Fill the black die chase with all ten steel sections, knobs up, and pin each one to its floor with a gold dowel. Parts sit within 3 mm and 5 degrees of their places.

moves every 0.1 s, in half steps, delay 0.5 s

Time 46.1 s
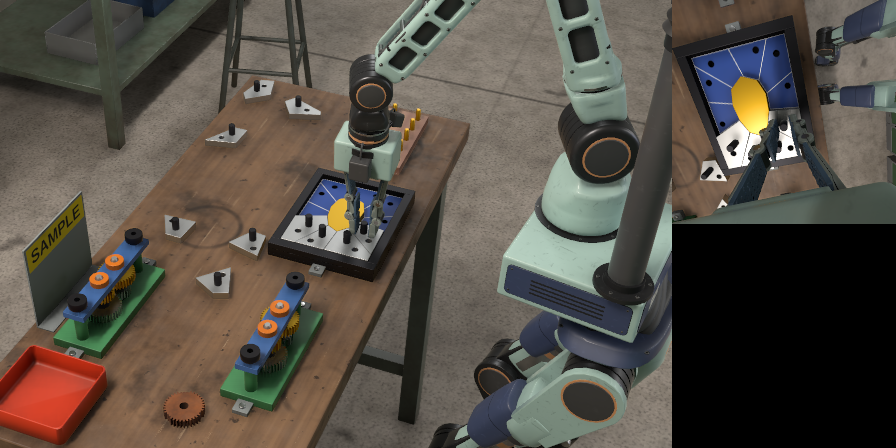C538 R527768597502600507595501470020e581631585

R472456501500482500500
R446472503499468499500
R423488504499452499500
R403496506497438500500
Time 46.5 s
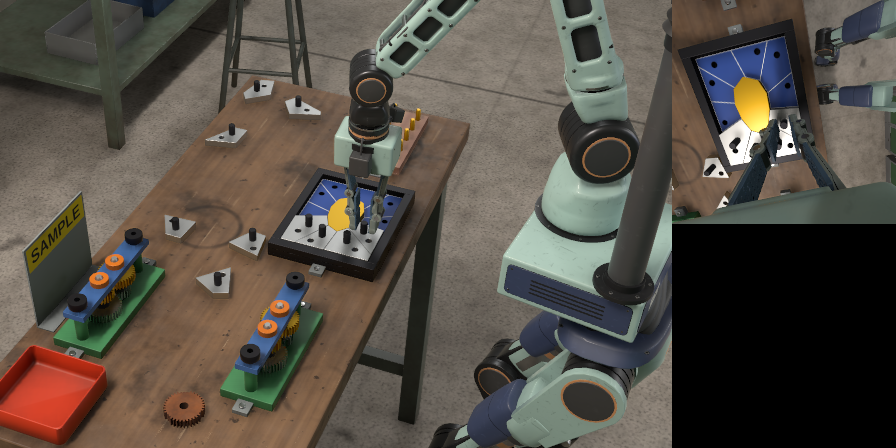C538 R526764597501600507595501470020e586629586

R392500506497430500500
R385500507497426500500
R385500507497426500500
R385500507497426500500
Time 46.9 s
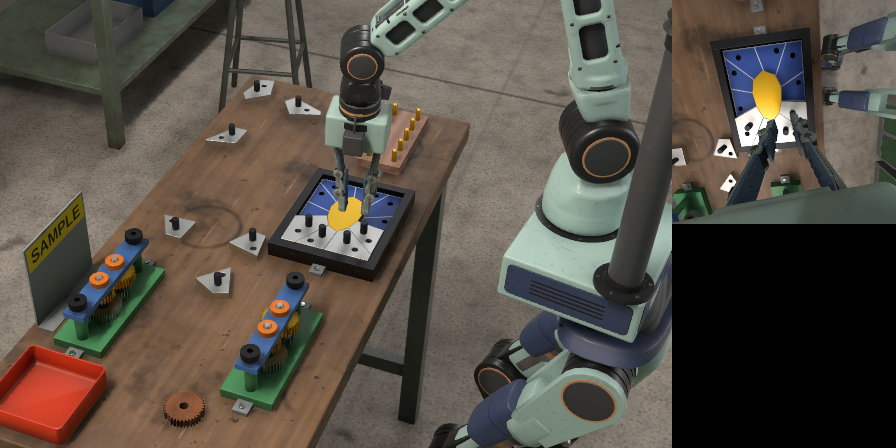C538 R518755597500600507599500489025e583630586

R385500507499424501500
R385500507499426501500
R383500508499426501500
R389500508499430499500
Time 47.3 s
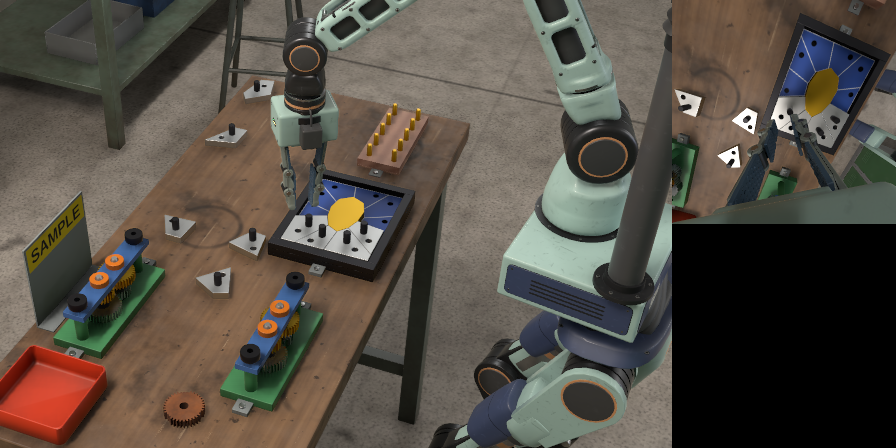C538 R494755599499600504591499541025e566639590

R403500506500438500500
R420506504499448501500
R445516501500464503500
R469520501501480501500
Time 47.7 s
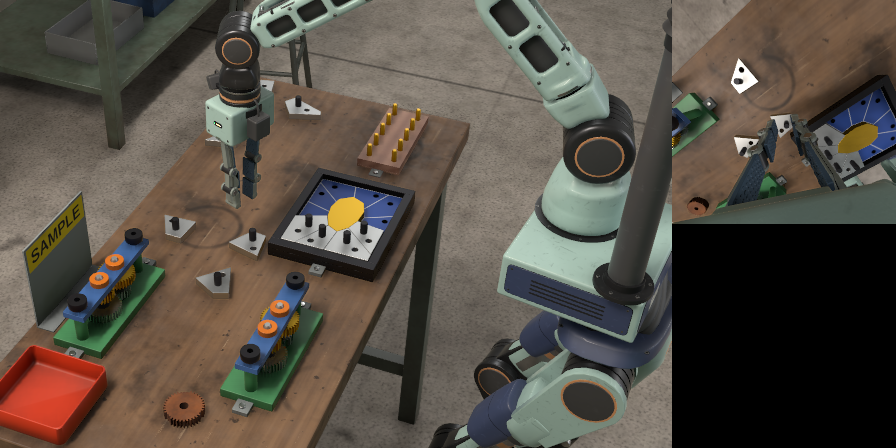C538 R469755600499600502555499584025e548654597

R487518501
R496514501
hold
hold
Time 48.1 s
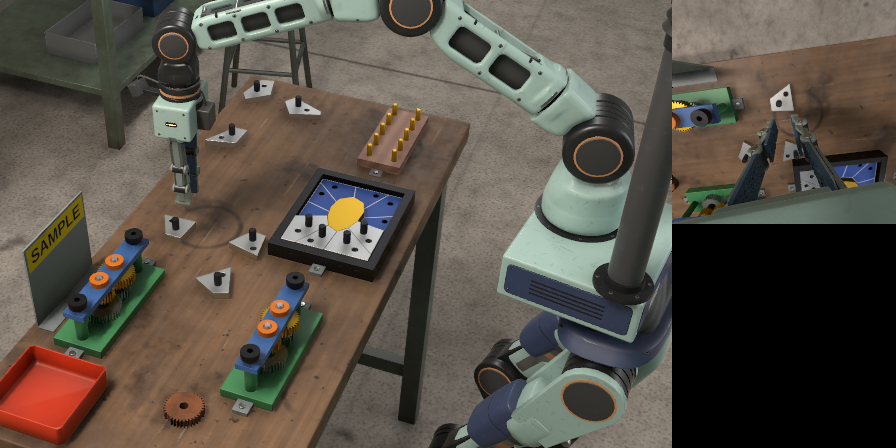C538 R449756602501600500514499599025e534672599

hold
R500508500
R499520499499500501500
R499530499
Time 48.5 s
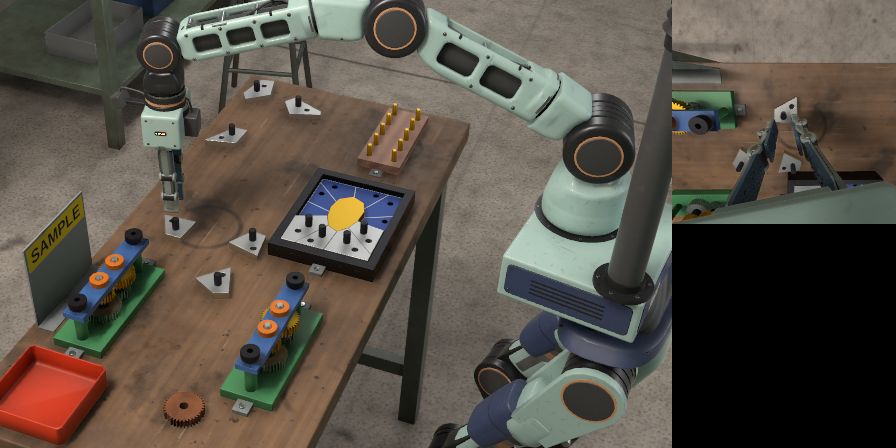C538 R446760602500600501508499600025e533675598

R500536500
R500536500
R500530500
R500522500
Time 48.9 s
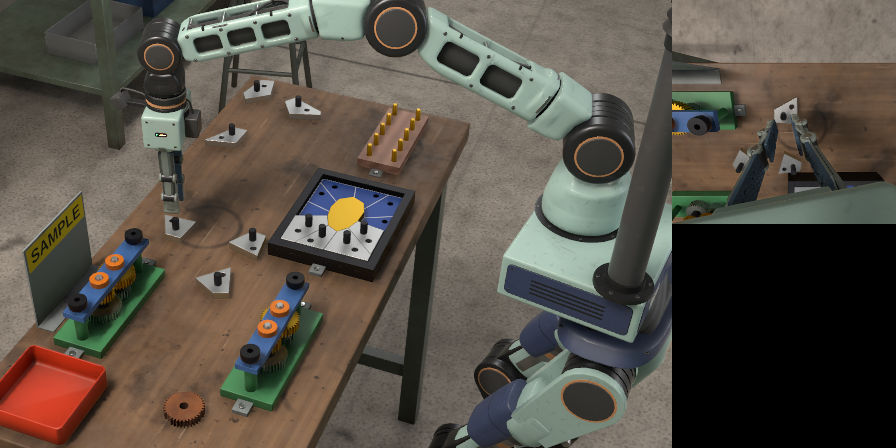C538 R446761602500600501508499600025e533676598

R500514500
R500508500
hold
hold
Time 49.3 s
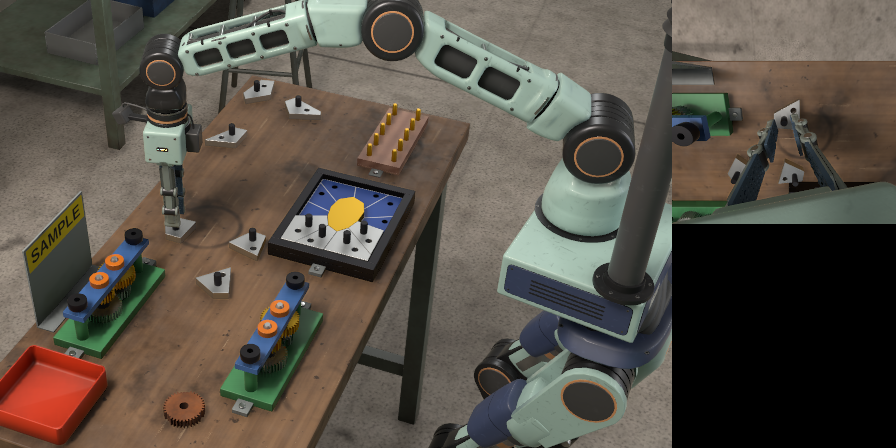C538 R446769601500600501508500600025e532678599

R500498500500500500475
hold
hold
hold
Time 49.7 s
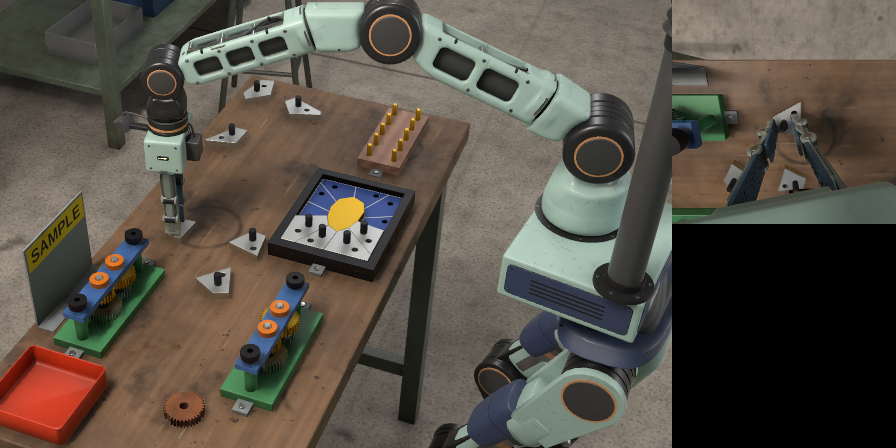C538 R446771602500600501508500600025e531679599

hold
hold
hold
hold
